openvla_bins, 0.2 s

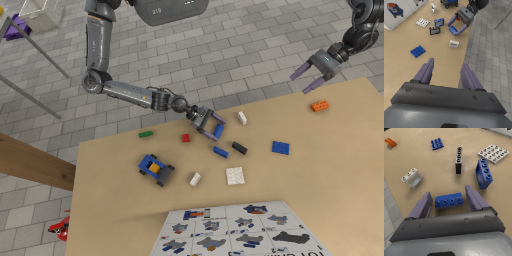R 118 10 848, 82 53 23, -43 83 -37, 81. L 403 -166 721, -64 58 50, -34 -80 49, 65. Camera 785, -15 -47 -87

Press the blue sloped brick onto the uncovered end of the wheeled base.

128 128 128 128 128 128 220 128 128 128 128 128 128 177
